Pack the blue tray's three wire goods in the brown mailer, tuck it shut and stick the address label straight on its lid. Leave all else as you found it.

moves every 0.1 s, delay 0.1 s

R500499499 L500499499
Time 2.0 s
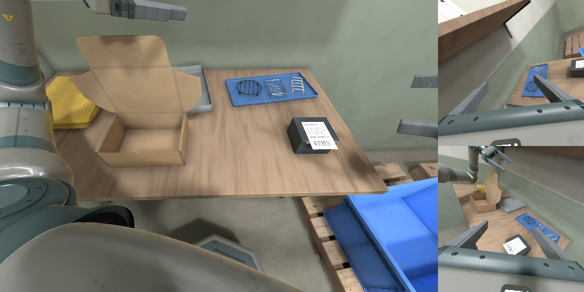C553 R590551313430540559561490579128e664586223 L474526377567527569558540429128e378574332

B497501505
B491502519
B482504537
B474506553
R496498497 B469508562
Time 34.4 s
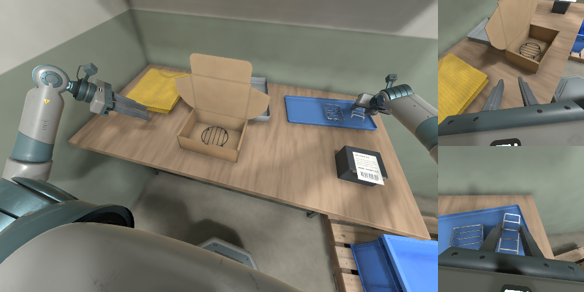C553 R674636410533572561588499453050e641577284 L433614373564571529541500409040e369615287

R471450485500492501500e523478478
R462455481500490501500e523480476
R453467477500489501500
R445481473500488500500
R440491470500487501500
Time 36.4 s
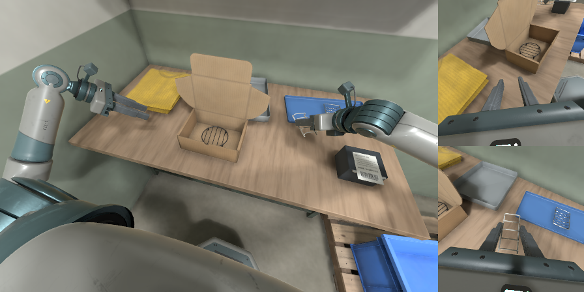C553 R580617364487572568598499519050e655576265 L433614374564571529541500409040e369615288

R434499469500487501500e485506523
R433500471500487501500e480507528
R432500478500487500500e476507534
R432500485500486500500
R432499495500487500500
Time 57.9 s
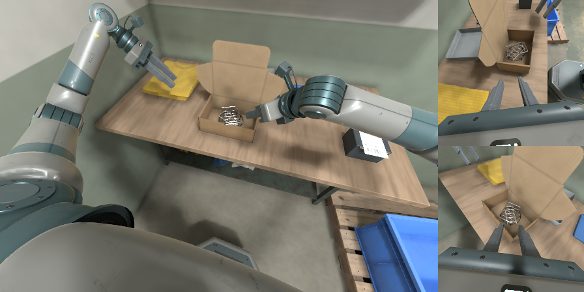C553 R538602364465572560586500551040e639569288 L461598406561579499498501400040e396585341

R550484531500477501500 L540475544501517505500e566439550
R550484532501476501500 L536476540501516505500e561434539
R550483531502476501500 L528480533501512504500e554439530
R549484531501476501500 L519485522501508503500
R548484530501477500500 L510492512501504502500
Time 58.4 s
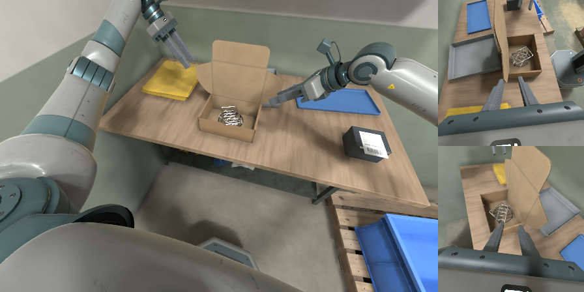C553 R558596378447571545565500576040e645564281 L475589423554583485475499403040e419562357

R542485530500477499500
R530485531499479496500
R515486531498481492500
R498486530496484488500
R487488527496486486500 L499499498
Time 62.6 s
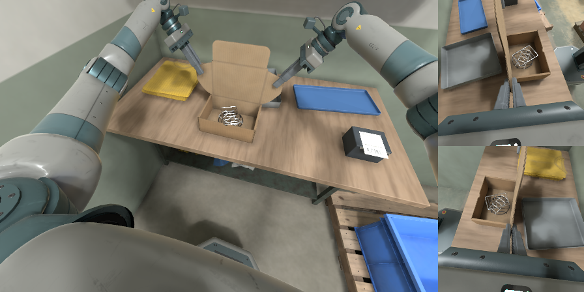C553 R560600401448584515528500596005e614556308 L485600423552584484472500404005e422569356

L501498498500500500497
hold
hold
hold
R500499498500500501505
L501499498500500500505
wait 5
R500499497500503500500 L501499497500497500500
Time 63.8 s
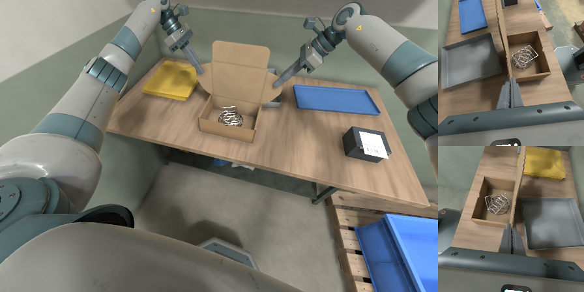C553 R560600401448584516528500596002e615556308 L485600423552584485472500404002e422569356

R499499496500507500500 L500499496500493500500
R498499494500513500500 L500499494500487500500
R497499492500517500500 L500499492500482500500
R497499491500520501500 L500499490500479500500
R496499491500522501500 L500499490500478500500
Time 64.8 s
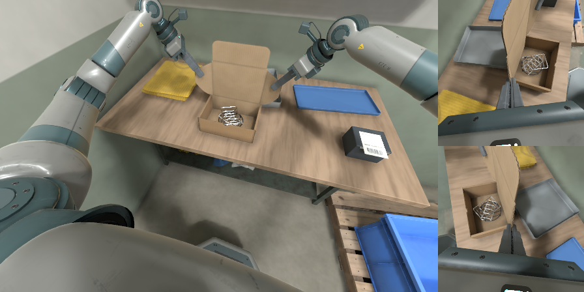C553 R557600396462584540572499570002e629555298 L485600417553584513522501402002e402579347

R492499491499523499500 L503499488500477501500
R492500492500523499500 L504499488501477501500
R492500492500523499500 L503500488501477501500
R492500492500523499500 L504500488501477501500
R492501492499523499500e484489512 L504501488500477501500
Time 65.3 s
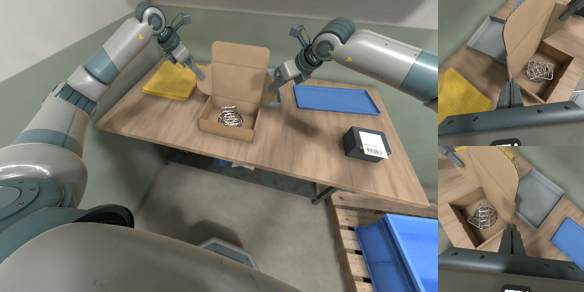C553 R554601393478584551591498542002e628551299 L486601413545584531554502416002e397581343

R491501492499523499500 L504501488500478501500
R491502492499523499500 L505502488500478501500
R490503492499523499500 L505503488500477501500
R490503492499523499500 L505504487500477501500
R490504492499523500500 L506504487499477500500
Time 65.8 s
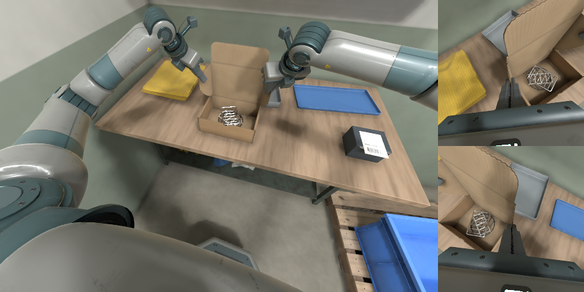C553 R550601390497584555600497510002e621547304 L488601409532583545578503438002e399582344

R489505492499523501500 L506505487499477500500
R489506491500522502500 L506506487498478499500
R489506491500521503500 L505507486498479498500
R490508490500519503500 L505508486498481498500
R490509489499516504500 L504509486498484498500
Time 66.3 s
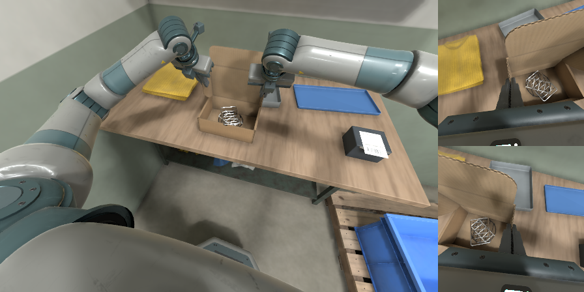C553 R545603388513583555598499478003e611547310 L490603404519583553594501466002e405586346

R491511488499512504500 L502511485497488498500
R492513486499508503505 L500513484498492498500e499507497
R493515485500505502500 L498515484499495498505e491501495
R494517485502502502500 L497517484500498498500e487501493
R496518486503500501500 L497518486502500498500
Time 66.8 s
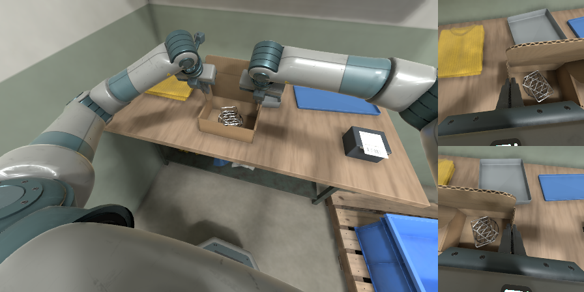C553 R542608383517582554594503466003e608551312 L490608398515582555597497477003e404588345

R497519486504499500500 L497518487503501499500
R498519488505498498500 L497519488505501499500
R499520489507497497500 L496520489507502499500
R500521491509497495500 L496521491510503499500
R501521492510497494500 L496521492512504499500
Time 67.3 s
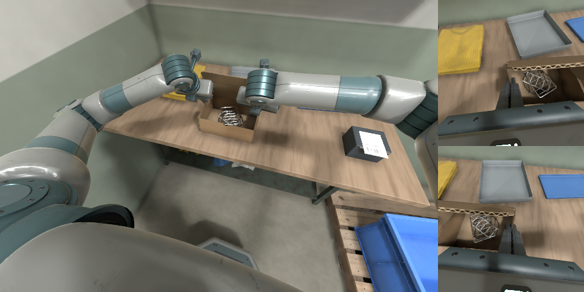C553 R541615378518576563595503468003e609557311 L489615394518576563597497475002e398593340

R501519494509497494500e498513500 L496518494511503500500
R502515496507497495500 L497514496509503500500
R502509498 L499509498
R502505499501499498500
hold
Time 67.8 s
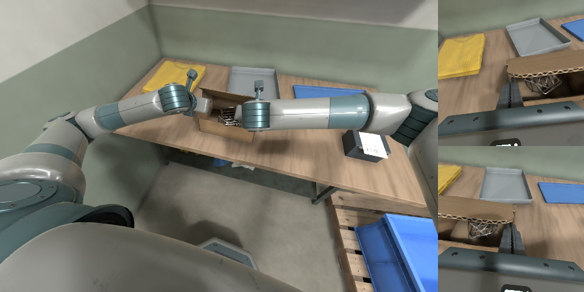C553 R541621377521567571596501471002e609561311 L488621393521567571596500472002e392597334

hold
hold
L500501500499500501523
hold
hold
hold
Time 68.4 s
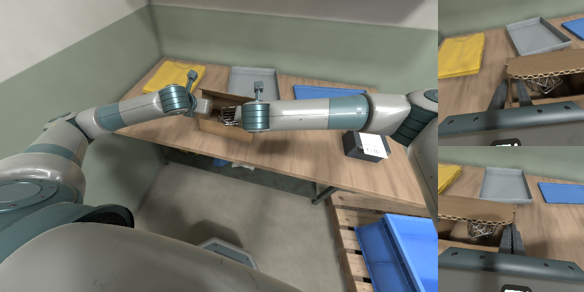C553 R541621376521567571596501471002e609561311 L487621393521567571596500472025e392597334

L500498498
L500497497499501499500
L499494493498504498500
L497490488495507496500
L494486483493511494500
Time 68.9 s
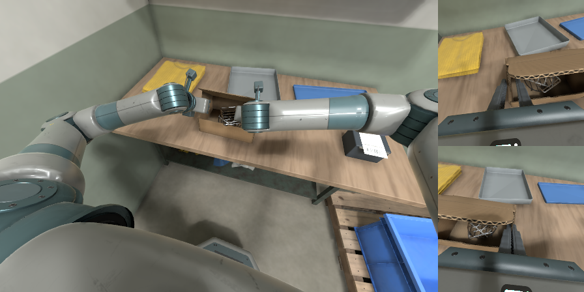C553 R541621376521567571596501471002e609561311 L487620391524569568595498468025e390595333

L492481477490514492500
L489480476488517491500
L487479479487518490500
L482483492487518490500
L477487508488517490500
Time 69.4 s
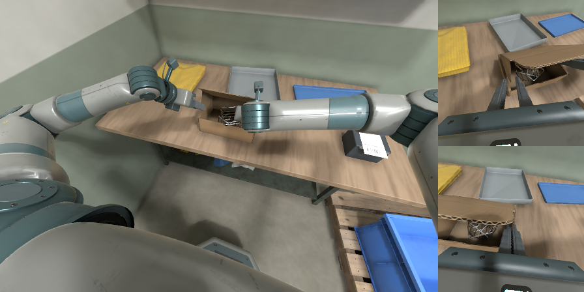C553 R541621376521567571596501471002e609561311 L482613383546574549584480450025e373581323

L473490526488517490500
L474493540488517489500
L481493550488517488500
L491494555489518488500
L504494552490518487540
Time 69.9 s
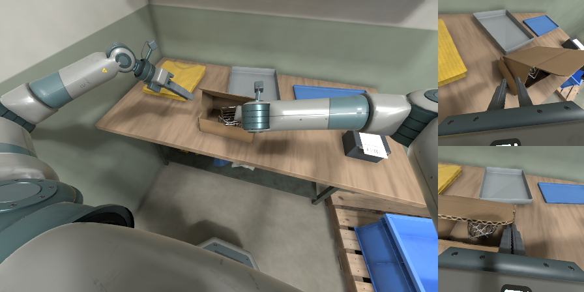C553 R541621376521567571596501471002e609561311 L473610399567571522566458437025e371578323

L517495544491519487540
L531495532491519487540
L543496520492519488540
L550498510493519488540
L553499505494518488524
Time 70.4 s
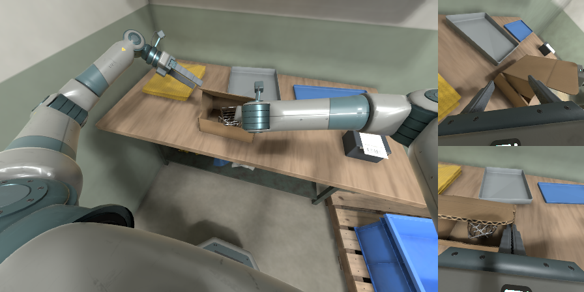C553 R541621376521567571596501471002e609561311 L484609413581558493537440429107e396586341

L552502500494518487500
L553505495494517487500
L552508490494518486500
L552511487495517486500
L548511485495516486500
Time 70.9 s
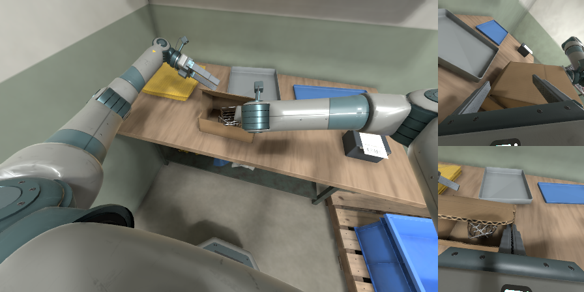C553 R541621376521567571596500471002e609561311 L505611412586539467505429430120e424589352

L542511485496514488500
L535510486497512490500
L525511485499509492500
L517511484501507494500
L508510485502504496500
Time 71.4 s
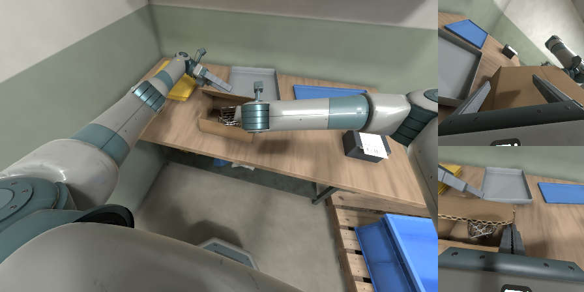C553 R541621376521567571596500472002e608561311 L519617407584525451483427433120e447587356

L502508487503502498500
hold
L499502494
hold
hold
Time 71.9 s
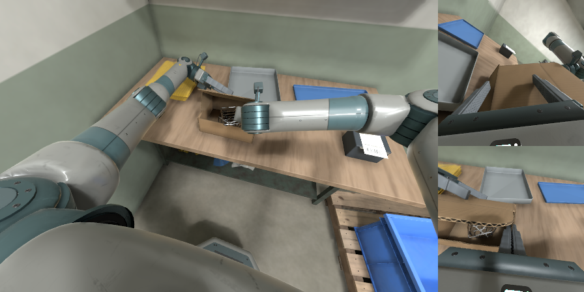C553 R541621376521567571596501472002e608561311 L520618404584523450480429433120e445590355

hold
hold
R502499502500500500523
hold
hold
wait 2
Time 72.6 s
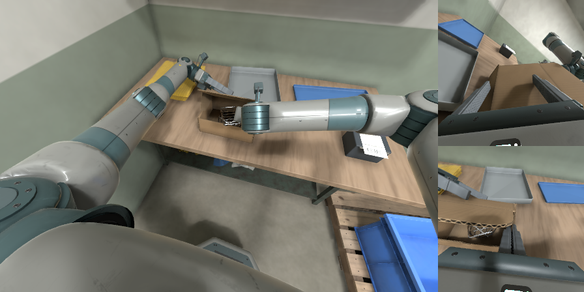C553 R541621376520567571596501472002e609561311 L520618404584523450480429433120e445590355

hold
hold
hold
R501498498499500500500
R500498496
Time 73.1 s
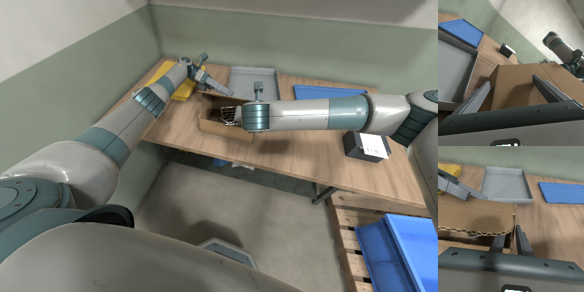C553 R541621376521567571596500472025e609561311 L520618404583524450480429432120e445591355

R499495491496501502500
R497492483493503504500
R495487475488505506500
R492485467485506508500
R493483464482506509500 L499500496502500500500
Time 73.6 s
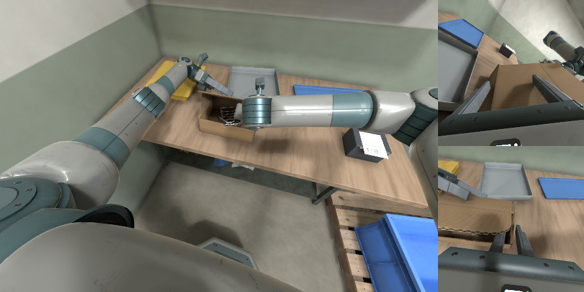C553 R540618369519576562594502467025e609559311 L520619404583524450480429432120e445591355

R496484464482506511500e509492496
R503486468482504513500e520493490 L500501496503500500500
R510489473484501515500e530501483 L500501496503501500500
R516491478485499517500e540507476 L500501496503501500500
R518492481486498519500e542512472
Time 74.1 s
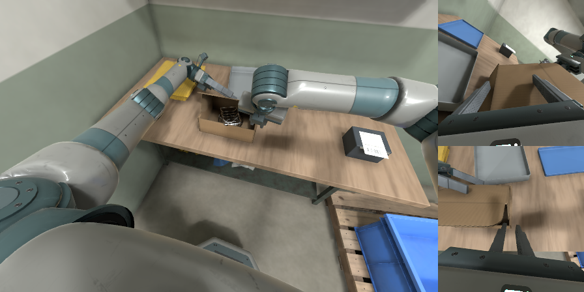C553 R540613358509590542592509462025e618557306 L520619404583524450479431431120e444591354

R515491483487498520475e539511472 L501500497502500500500
R509488485487498519500
R502484487487498519500
R496481488486498519500
R492479488486498519500 L499500498
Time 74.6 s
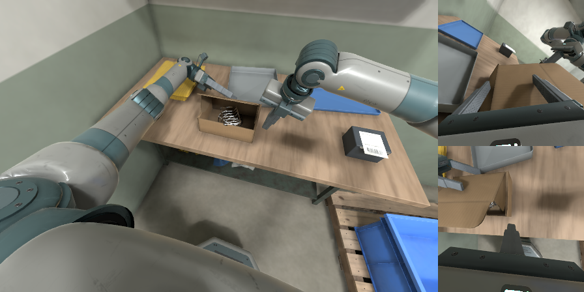C553 R544608351480595522588528460000e631561297 L520619403583525451479432430120e443592354

R490478489486498518500
R487476491486498518500
R483475495485499517500
R477473498484500517500
R472470502483500516500
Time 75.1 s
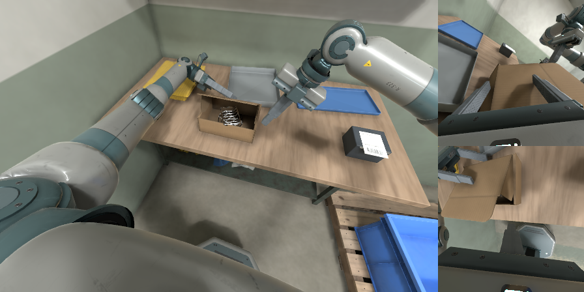C553 R539599349458591503581539456000e630563297 L520619404583525451479432430120e443592354

R469469504482501516500
R468469505482501515500
R468470506482501515500
R469473506482501514500
R469479507482501514500
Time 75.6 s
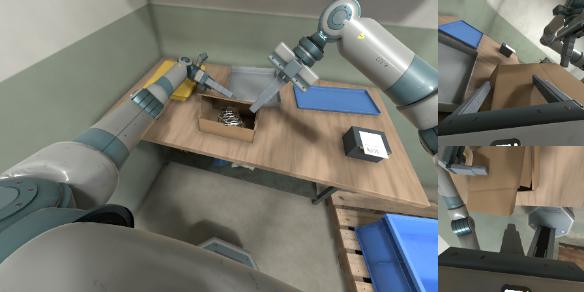C553 R527587351439577482571543444000e620564304 L520619404583525451479432430120e443592354

R468487508481501512500
R467495509480500512500
R466500509480500511500
R467503510480500511500
R468504509481500510500
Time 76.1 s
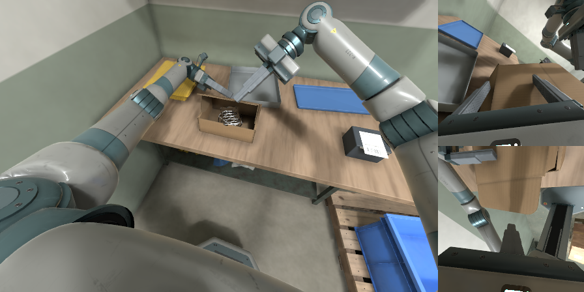C553 R513583355428558462564536432000e604569311 L520619403583525451479432430120e443592354

R473504508483500508500
R478502506487499506500
R486501504491500504500
hold
hold
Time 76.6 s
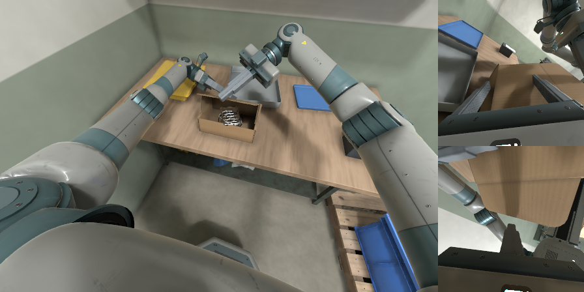C553 R503585358423541451561527426000e592573315 L520619403583525451479432430120e443592354

R500499498
hold
hold
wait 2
R502502500
R502506502
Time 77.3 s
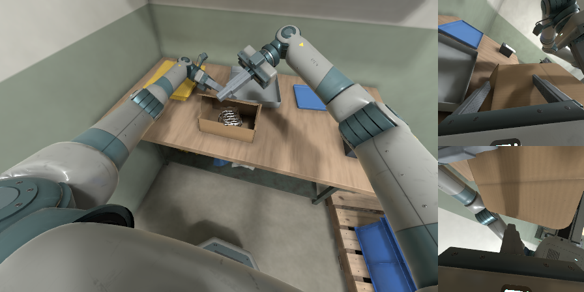C553 R503585358423540451561527425000e592573315 L520619403583525451479432430120e443592354

R503512503501499500500
R503517503501499499500
R502522498504498497500 L500499498501499500500
R501525494506498495500
R501527491509498493500
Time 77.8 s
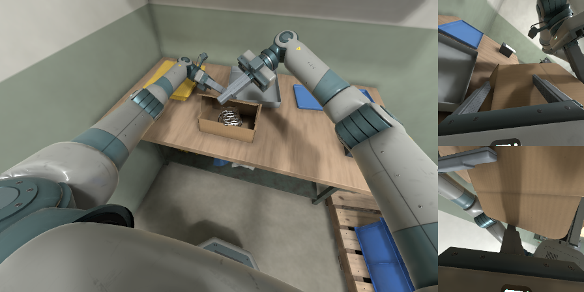C553 R504591359424543451563528427000e591575315 L520619403584525451479432430120e442592354

R501530492512498491500
R503532496514498490500
R504534499516498489500
R506535504518499489500
R507535507519499488500
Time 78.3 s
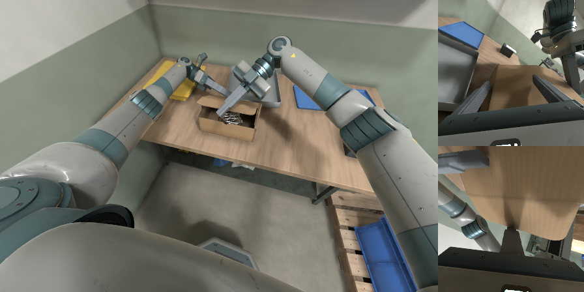C553 R503603356432560457569532435000e595576314 L520619404584525452480433429121e442592354

R508532511520500488500
R509529513520500488500
R508524515520500489500
R508522516521500489500
R508519518521500488500
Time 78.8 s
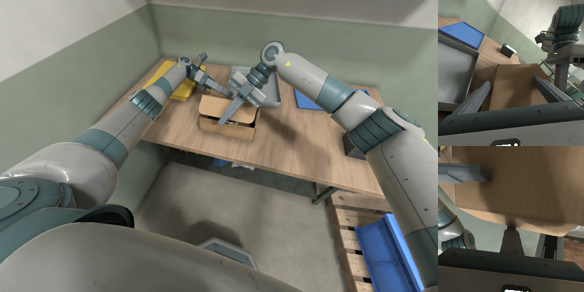C553 R505616361443579476575537445000e599574313 L520619404584525452480433429120e442592354

R509517519522501488500
R509514520522501489500
R509511520522501489500
R508508518519500491500 L501499496501501500500
R506506514517500492500 L500500495503501499500
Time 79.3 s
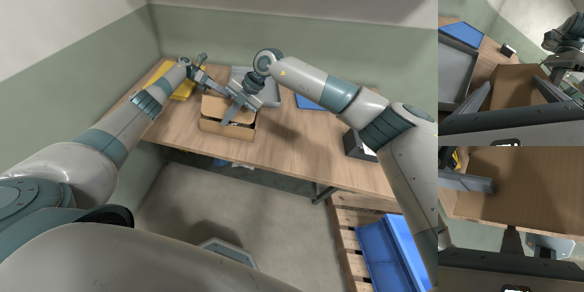C553 R508623368457590501581540457000e602570312 L520619404584525452479432429120e442592354

R504503509513500494500 L500501495506501499500
R503500505511500496500 L499503494508500498500
R502498503508501497500 L499504494509500498500
R502497502507501498500 L499506493510500498500
R501496501507501498500 L499506492511500498500
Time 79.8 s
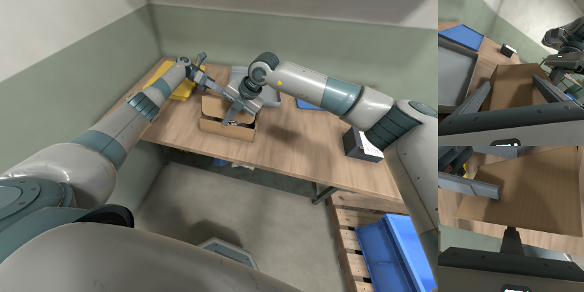C553 R509625371463592516584540463000e604569312 L519619403585526454478438424120e438595352

R501496500507500498500 L499506492511501497500
R501498498507500498500 L499504494511500497500
R501499498507500499500 L499504494510500497500
R500499498506500499500 L499504495510500498500
R500499498506500499500 L499504495509501498500
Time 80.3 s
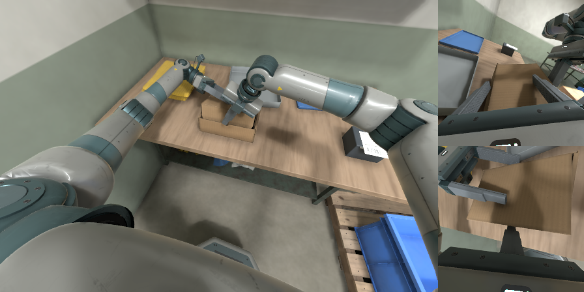C553 R509624371465591525585541467000e606568311 L519621401586529458476451416120e431600349

R500499498505500498500 L499503496508501498500
R501499498 L500503496506500498500
R501499499502501499500 L500502497504500499500
R501499499
hold
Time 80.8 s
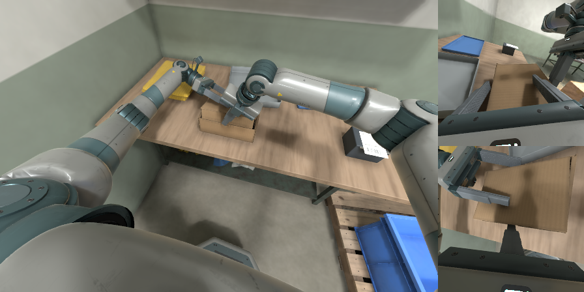C553 R509624371467590529586542469000e606568311 L519622401587530460474459413120e429601348

hold
R500497495 L500502498503500500500
R500494490 L500503497504500500500
R503487483500499500500 L500504497507500499500
R509481478500499500540 L500504497509500498500
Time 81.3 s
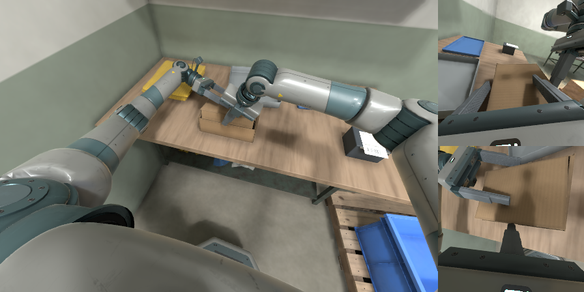C553 R509622368467590530586542469000e607567311 L519623400587531461474462411120e428602347

R521474478501500502540 L500505497511500497500
R533473480501502504540 L500505497512499497500
R546481486501506507514 L500505496512499497500
R554493492502509511500 L500506496512500497500
R558506497502512514500 L500506497511500497500
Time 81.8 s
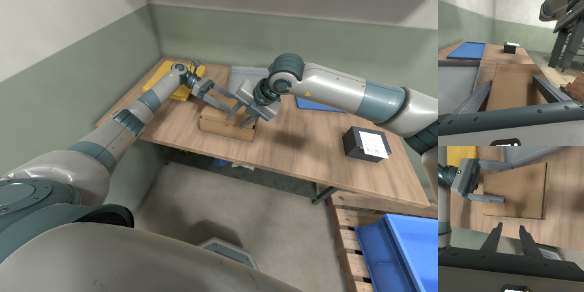C553 R523614362463587533581548466047e623566302 L519624400588533466473476407120e424605344

R560513500503513516500 L500506497511500497500
R562516501504514517500 L500505497510500498500
R563518501504515518500 L499504498509500498500
R564517502504516518500e544532433 L499503498
R564518502504516518500e538527434 L500502498505500499500
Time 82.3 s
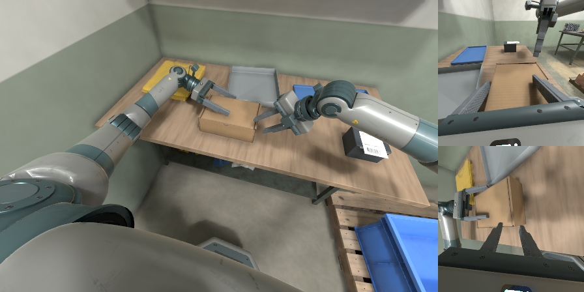C553 R548620363451574546558567454047e645580277 L518626399589534470473488405120e421608342

R563517502504515518500 L500499499
R563517502504515518500 L500495500
R563516502504515517500 L501489502
R564515500504515517500 L501482503
R562511494504513515500e516506449 L501478503
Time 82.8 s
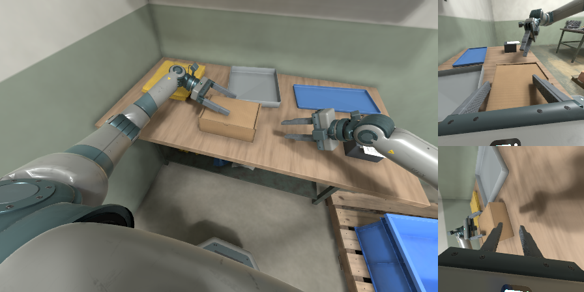C553 R574627364445558560529581448047e656589252 L518623400589534471473491404120e420607343

R561505487503512514500 L499478502501499501460
R558495477503510511500 L495480502502498503460
R557489468502508509500 L490484503503496507460
R556483462502506507500 L483489502504493511460
R555481459502506507500 L478493502505491515469
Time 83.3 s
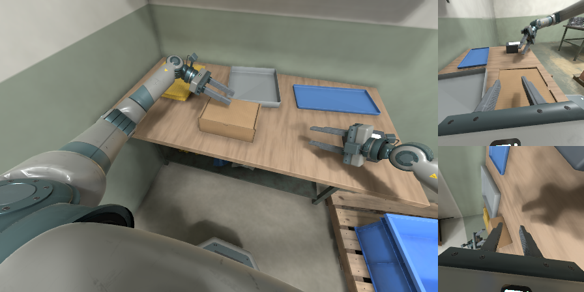C553 R599627355446547570508585448047e663586228 L516616401588541476477492403040e416602344

R554481459502506506500 L474496502506490517500
R553482459502505506500 L473497503507490518500
R553481459501505506500 L472498503507490517500
R554481459501505507500 L473498503507490517500
R554481459501505507500 L477498501505492514500
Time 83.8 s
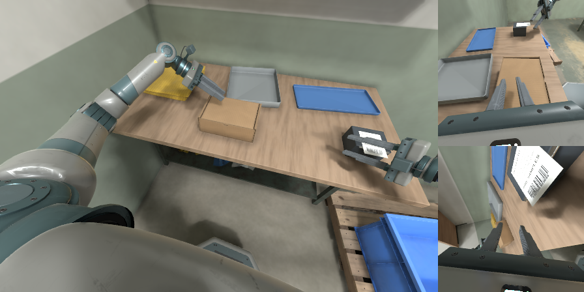C553 R622619339448541575496586450047e666577205 L505615403577563493493497400029e403594342

R552484460502505507500 L482498501504494511500
R546493466502504506500
R537503474501503504500
R524513486501502503500
R513518494
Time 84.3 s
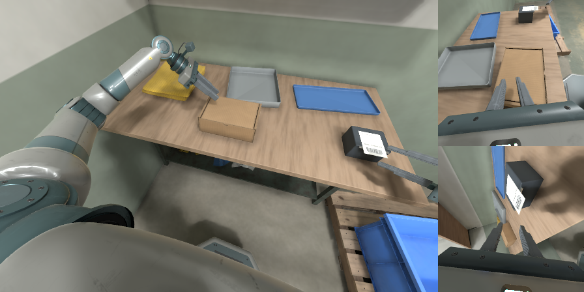C553 R640618327449536578487587452047e666570192 L501615403571570499498500400029e399591342

R505515498 L499499499
hold
hold
hold
hold
hold
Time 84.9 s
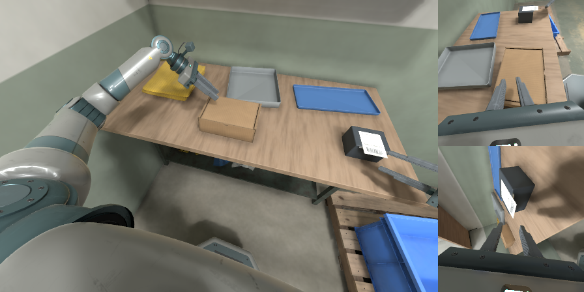C553 R642622326449535579486587452047e666572192 L501615403571570499498500400029e399590342

hold
R498499500 L499500500
hold
R497499500
hold
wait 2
